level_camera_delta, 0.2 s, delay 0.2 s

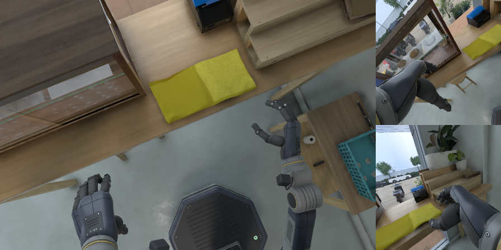R 212 854 118, -63 50 60, 49 -35 80, 57, tips 15 11 124, 21 82 125, 4 83 125, -13 83 122, -28 86 109. L -154 682 -96, 0 100 0, 39 0 -92, 96, tips 15 12 123, 21 -106 124, 4 -106 125, -13 -107 122, -28 -104 102. Camera 1969, 0 99 11, 100 0 0

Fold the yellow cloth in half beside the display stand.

done
